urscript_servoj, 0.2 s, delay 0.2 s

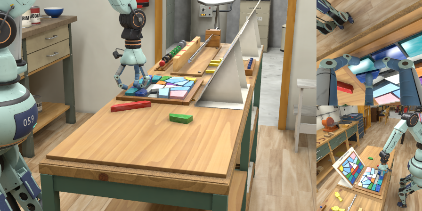R joints -41 32 111 -13 33 19, 342 297 40, 2 -4 -100, 83 55 -1, 36, tips 0 -31 135, 17 11 131, -23 13 132. Torso joints 289. Base. Camera 855 -1368 519, -23 93 -30, 97 25 0
servoj([-0.7131, 0.5645, 1.9353, -0.2342, 0.5728, 0.3238])
rq_move(191)
set_thumb([0.000, -0.031, 0.135])
set_index([0.017, 0.011, 0.131])
set_middle([-0.023, 0.013, 0.132])
set_torso([0.289])
set_base([0.000, 0.000, 0.0000])

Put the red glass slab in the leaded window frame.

servoj([-0.7160, 0.5289, 1.9336, -0.2222, 0.6095, 0.3117])
rq_move(166)
set_thumb([0.000, -0.033, 0.135])
set_index([0.028, 0.016, 0.134])
set_middle([-0.029, 0.016, 0.134])
